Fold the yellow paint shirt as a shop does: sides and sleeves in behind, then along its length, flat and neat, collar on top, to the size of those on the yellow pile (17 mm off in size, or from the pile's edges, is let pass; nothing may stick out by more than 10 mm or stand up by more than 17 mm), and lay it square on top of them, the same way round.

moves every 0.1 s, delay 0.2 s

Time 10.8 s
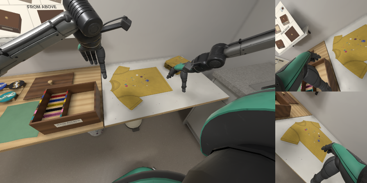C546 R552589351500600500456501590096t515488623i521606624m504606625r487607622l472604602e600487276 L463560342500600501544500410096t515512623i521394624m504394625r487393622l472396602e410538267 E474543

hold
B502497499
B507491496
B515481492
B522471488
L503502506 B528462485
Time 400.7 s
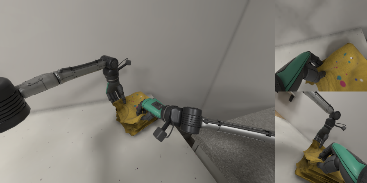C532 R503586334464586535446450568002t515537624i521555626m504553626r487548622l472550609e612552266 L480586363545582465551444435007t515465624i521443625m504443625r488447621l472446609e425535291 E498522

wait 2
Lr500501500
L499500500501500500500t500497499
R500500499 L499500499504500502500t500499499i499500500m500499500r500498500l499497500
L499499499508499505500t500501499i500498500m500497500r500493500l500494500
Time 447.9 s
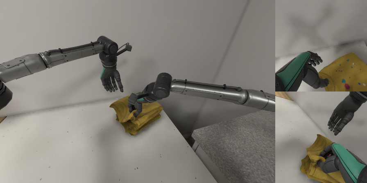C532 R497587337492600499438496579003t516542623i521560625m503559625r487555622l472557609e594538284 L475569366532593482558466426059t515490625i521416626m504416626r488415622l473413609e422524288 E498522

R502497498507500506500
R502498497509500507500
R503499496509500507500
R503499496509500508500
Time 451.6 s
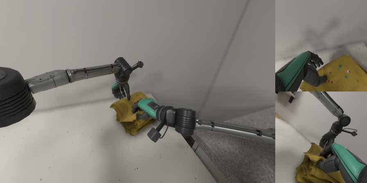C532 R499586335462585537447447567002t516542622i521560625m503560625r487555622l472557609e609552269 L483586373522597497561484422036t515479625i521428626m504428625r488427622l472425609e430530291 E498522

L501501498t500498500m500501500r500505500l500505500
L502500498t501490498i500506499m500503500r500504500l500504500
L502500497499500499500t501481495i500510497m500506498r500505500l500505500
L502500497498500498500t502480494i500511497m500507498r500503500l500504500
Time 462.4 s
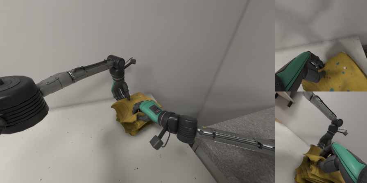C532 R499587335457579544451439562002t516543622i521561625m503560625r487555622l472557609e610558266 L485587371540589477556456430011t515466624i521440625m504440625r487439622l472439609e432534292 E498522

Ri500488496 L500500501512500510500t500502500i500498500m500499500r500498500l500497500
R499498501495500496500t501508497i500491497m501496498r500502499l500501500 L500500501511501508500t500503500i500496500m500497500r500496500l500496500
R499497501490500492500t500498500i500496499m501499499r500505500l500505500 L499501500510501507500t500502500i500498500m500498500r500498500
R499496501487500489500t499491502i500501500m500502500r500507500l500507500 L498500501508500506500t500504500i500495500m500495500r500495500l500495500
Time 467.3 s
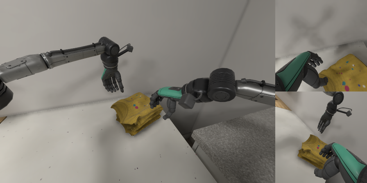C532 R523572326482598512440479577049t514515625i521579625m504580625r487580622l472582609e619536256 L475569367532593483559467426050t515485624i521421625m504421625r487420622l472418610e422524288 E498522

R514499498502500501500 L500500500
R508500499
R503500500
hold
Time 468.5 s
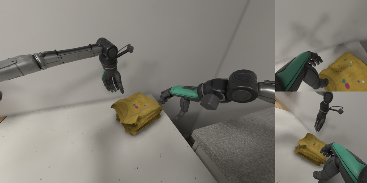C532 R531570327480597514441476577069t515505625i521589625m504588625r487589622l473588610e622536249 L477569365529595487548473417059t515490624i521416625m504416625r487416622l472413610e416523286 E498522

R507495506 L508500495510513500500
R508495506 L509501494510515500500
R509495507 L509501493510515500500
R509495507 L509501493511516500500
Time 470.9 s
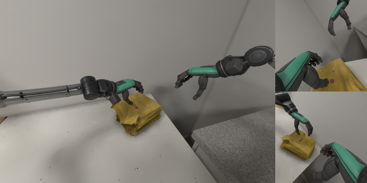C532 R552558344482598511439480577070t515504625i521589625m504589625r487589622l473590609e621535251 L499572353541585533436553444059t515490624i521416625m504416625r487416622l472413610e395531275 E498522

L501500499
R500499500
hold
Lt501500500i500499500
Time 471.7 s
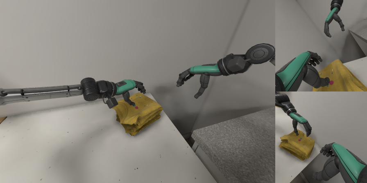C532 R553558344482598512439480577070t515504625i521589625m504589625r487589622l473590609e621535252 L499572353542584534434554448060t535481625i522404624m504409627r487412622l472413609e396529275 E498522

Lt498432455m501455477r496455477l490470479
Lt484456469i501489490m501482487r497474484l493479483
Lt485481488i501492492m500492492r499490492
Lt492495499r499494494l499496495
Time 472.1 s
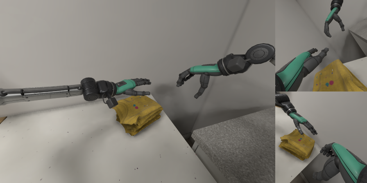C532 R553558344482598512439480577070t515504625i521589625m504589625r487589622l473590609e621535252 L499572353543584534434554448029t564401576i526362603m505351606r483361604l461381590e396529275 E498522

L500501500
L500505500t497499500m500499499
L500510500t501500500
L501514500t500500499
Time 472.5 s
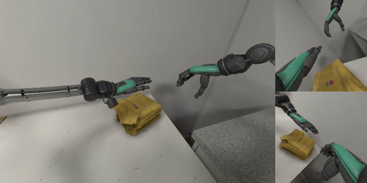C532 R553558344482598512439480577070t515504625i521589625m504589625r487589622l473590609e621535252 L499573353543584534434554448030t556396575i526357597m504346602r482355598l460377585e396530275 E498522

L501517501t499500500
L501520501t497499500
L501522501t494498500
L501522501t498499500
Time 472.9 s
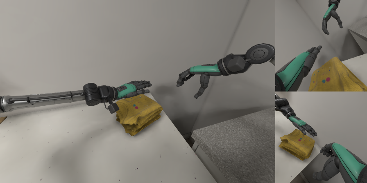C532 R553558344482598512439480577070t515504625i521589625m504589625r487589622l473590609e621535252 L500581353542584533434554448030t555396574i526357597m504346602r482355598l460377585e396536276 E498522

L501523501t502501500
L501523501501500499500t503501500
L501523501
L501521501
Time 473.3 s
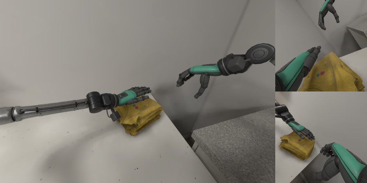C532 R553558344482598512439480577070t515504625i521589625m504589625r487589622l473590609e621535252 L500589354543584534434554448030t555396574i526357597m504346602r482355598l460377585e397545276 E498522

L501518501
L501516500
L501512500
L500507500
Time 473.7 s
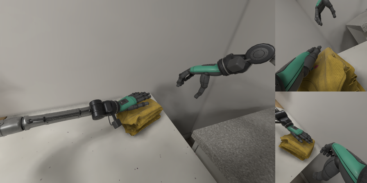C532 R553558344482598512439480577070t515504625i521589625m504589625r487589622l473590609e621535252 L501597354543584534434555448030t556396574i526357597m504346602r482355598l460377585e398551276 E498522

L500503500
hold
hold
hold
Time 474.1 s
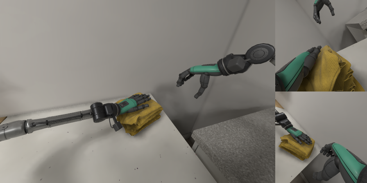C532 R553558344482598512439480577070t515504625i521589625m504589625r487589622l473590609e621535252 L501599354543584534434555448030t556396574i526357597m504346602r482355598l460377585e398553276 E498522

L500501500
L500503500
L500504500499501501500
L500504500
L500504500500500500500
L500506500
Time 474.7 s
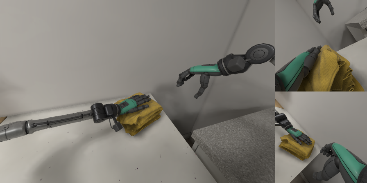C532 R553558344482598512439480577070t515504625i521589625m504589625r487589622l473590609e621535252 L501600354543584533434554448030t556396574i526357597m504346602r482355598l460377585e399552277 E498522

L500505500
L500503500
L500504499
L500503500
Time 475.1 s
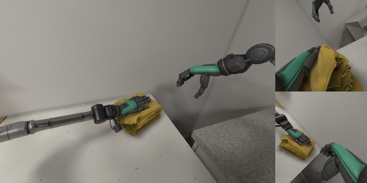C532 R553558344482598512439480577070t515504625i521589625m504589625r487589622l473590609e621535252 L501602354543584533434554448030t556396574i526357597m504346602r482355598l460377585e399554276 E498522

L500503500
L500503500
hold
L500502500
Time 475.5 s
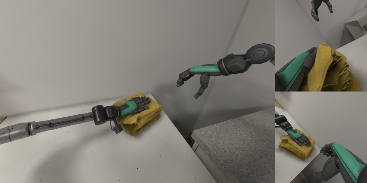C532 R553558344482598512439480577070t515504625i521589625m504589625r487589622l473590609e621535252 L501604354543584533434554448030t556396574i526357597m504346602r482355598l460377585e400555276 E498522

L500502500
L500503499
hold
hold
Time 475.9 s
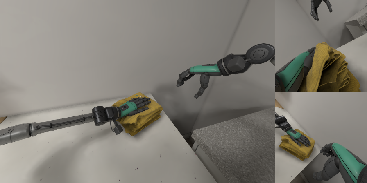C532 R553558344482598512439480577070t515504625i521589625m504589625r487589622l473590609e621535252 L501605354543584533434554448030t556396574i526357597m504346602r482355598l460377585e400556276 E498522

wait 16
Lt501500499
hold
hold
L499502501
L500502501501500500500
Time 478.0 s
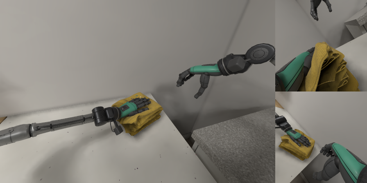C532 R553558344482598512439480577070t515504625i521589625m504589625r487589622l473590609e621535252 L501605354543584533434554448030t556396574i526357597m504346602r482355598l460377585e400556276 E498522

L501502501t500500501
L501502501
L502501503
L503501503
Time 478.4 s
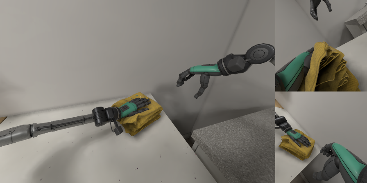C532 R553558344482598512439480577070t515504625i521589625m504589625r487589622l473590609e621535252 L501606355543584534434554448030t556396574i526357597m504346602r482355598l460377585e400556276 E498522

L504501504t499500500
L504501503
L504501503
L504502503t500500501
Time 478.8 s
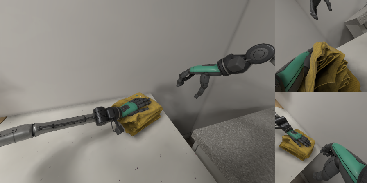C532 R553558344482598512439480577070t515504625i521589625m504589625r487589622l473590609e621535252 L502606356543584534434555448030t556396574i526357597m504346602r482355598l460377585e401556277 E498522

L504501503
L504501503
L503502503
L503502502
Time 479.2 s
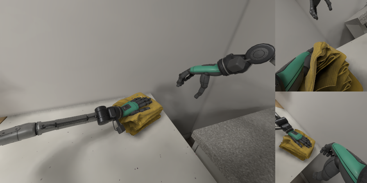C532 R553558344482598512439480577070t515504625i521589625m504589625r487589622l473590609e621535252 L503606357543584534434555448030t556396575i526357597m504346602r482355598l460377585e403556278 E498522

L503501502
hold
hold
hold
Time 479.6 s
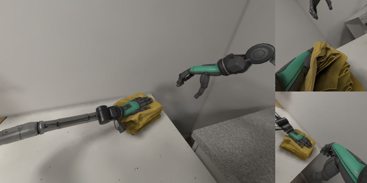C532 R553558344482598512439480577070t515504625i521589625m504589625r487589622l473590609e621535252 L504606357543584534434555448030t556396575i526357597m504346602r482355598l460377585e403556279 E498522

Lt499499500
hold
Lt500500499
hold
hold
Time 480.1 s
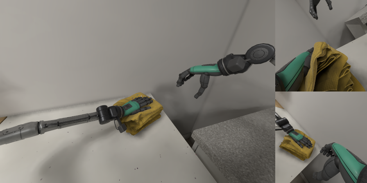C532 R553558344482598512439480577070t515504625i521589625m504589625r487589622l473590609e621535252 L504606357543584534434555448030t557397574i526357597m504346602r482355598l460377585e403556279 E498522

Lt498499500
hold
Lt497499500
Lt501501500
Lt501501500
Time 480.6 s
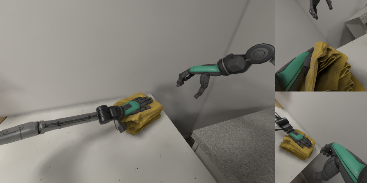C532 R553558344482598512439480577070t515504625i521589625m504589625r487589622l473590609e621535252 L504606357543584534434554448029t553395574i526357597m504346602r482355598l460377585e403556279 E498522

hold
Lt501500501
hold
Lt502500501
hold
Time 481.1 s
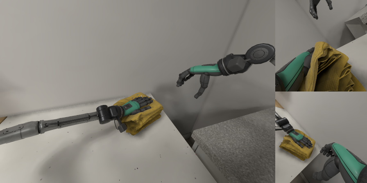C532 R553558344482598512439480577070t515504625i521589625m504589625r487589622l473590609e621535252 L504606357543584534434554448030t555396574i526357597m504346602r482355598l460377585e403556279 E498522

Lt501501500
Lt499500500
L500502500t501500500
L500504499499500501500t501500500
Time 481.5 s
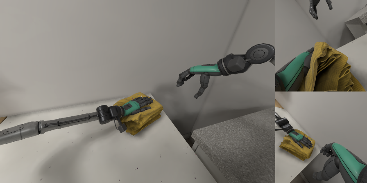C532 R553558344482598512439480577070t515504625i521589625m504589625r487589622l473590609e621535252 L504606357543584534434554448030t556396575i526357597m504346602r482355598l460377585e403556279 E498522

L500504499498500502500
L500504500498500502500
L500504500499500502500t501500500
L499503500499500502500
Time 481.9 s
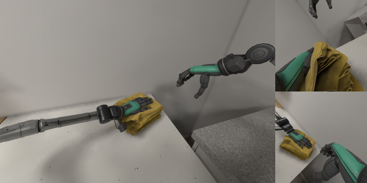C532 R553558344482598512439480577070t515504625i521589625m504589625r487589622l473590609e621535252 L504606357541585532433552447030t556396574i526356597m504346602r482355598l460377585e404554280 E498522

L499504500499500502500t499500500
L499504500499500502500t498499500
L499504500499500502500t497499501
L499504500498500502500t496499501
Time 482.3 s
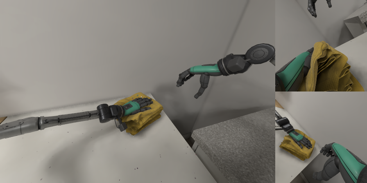C532 R553558344482598512439480577070t515504625i521589625m504589625r487589622l473590609e621535252 L504606357539587531432550447030t557396574i526356597m504346602r482355598l460377585e404552281 E498522

L499505500498500502500t498500501
L499505500499500502500t501501500
L499505499499500502500
Lt502501501l500500501
